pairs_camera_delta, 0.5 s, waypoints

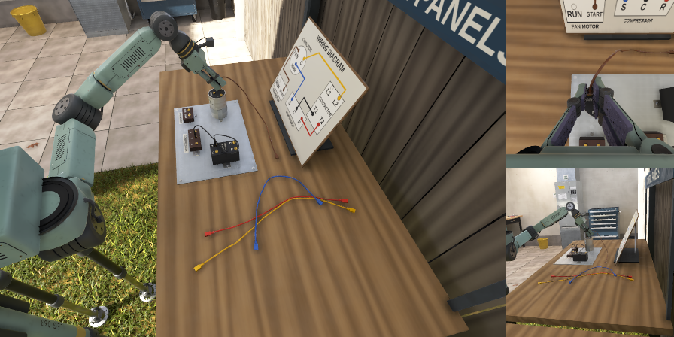R -123 -309 927, 54 42 73, 21 77 -60, 10. Base. Camera 1522, -1 -62 -79

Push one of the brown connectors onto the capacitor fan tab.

position x=-1 y=+9 z=+12 rotation rx=-0.5 ry=-0.6 rz=+0.5 grip=-10 | base forward=+1 left=+1 turn_left=+0.0
